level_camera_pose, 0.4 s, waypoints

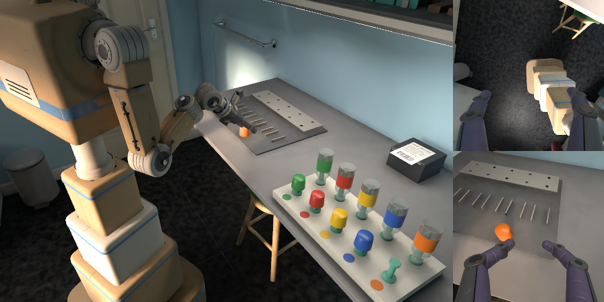R 51 586 989, 52 74 43, 64 -1 -77, 46, tips 0 -32 146, 0 31 146. L -485 471 1209, 0 100 0, 80 0 -60, 126, tips 0 75 146, 0 -74 147. Base. Camera 671, -2 57 82, 100 4 0
R513647497552574543564499423046t500500500i500500500 L379618552500600500580500440126t500500500i500500500 B500500500

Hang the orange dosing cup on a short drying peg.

R506651511549571551572500431046i500501500
